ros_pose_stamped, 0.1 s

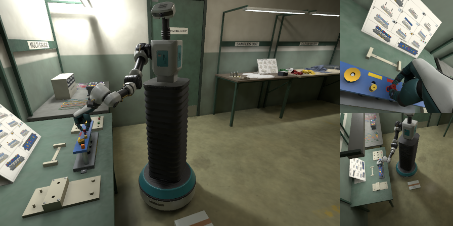R 648 -224 139, 1 -3 -100, 38 -92 3, 3, tips 15 33 124, 16 58 126, 6 44 67, -10 41 59, -21 41 54. Base. Camera 1258 470 555, -87 -31 -38, -33 94 0
pose: {position: {x: 0.6477, y: -0.2237, z: 0.1392}, orientation: {x: 0.981, y: 0.194, z: 0.003, w: 0.014}}
gripper: {position: 0.0028}
thumb: {thumb_x: 0.0152, thumb_y: 0.0331, thumb_z: 0.1241}
index: {index_x: 0.0157, index_y: 0.0582, index_z: 0.1256}
middle: {middle_x: 0.0062, middle_y: 0.0436, middle_z: 0.0675}
ring: {ring_x: -0.0098, ring_y: 0.0414, ring_z: 0.0594}
little: {little_x: -0.0213, little_y: 0.0405, little_z: 0.0538}
base: {forward: 0.0000, left: 0.0000, turn_left: 0.000}

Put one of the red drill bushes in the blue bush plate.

pose: {position: {x: 0.6476, y: -0.2240, z: 0.1351}, orientation: {x: 0.981, y: 0.195, z: 0.003, w: 0.014}}
gripper: {position: 0.0000}
thumb: {thumb_x: 0.0159, thumb_y: 0.0373, thumb_z: 0.1230}
index: {index_x: 0.0169, index_y: 0.0540, index_z: 0.1242}
middle: {middle_x: 0.0061, middle_y: 0.0439, middle_z: 0.0670}
ring: {ring_x: -0.0100, ring_y: 0.0418, ring_z: 0.0587}
little: {little_x: -0.0211, little_y: 0.0410, little_z: 0.0533}
